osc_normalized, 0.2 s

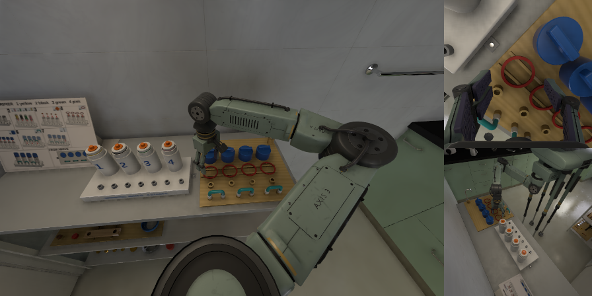R 623 12 85, 0 0 -100, 71 -70 0, 78. Base. Head -5 45. Camera 237 -7 548, 71 -6 -71, -9 -100 0

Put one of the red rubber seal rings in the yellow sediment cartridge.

[-0.006, 0.000, -0.076, 0.000, 0.000, 0.000, -0.29, 0.000, 0.000, 0.000, 0.000, 0.000]
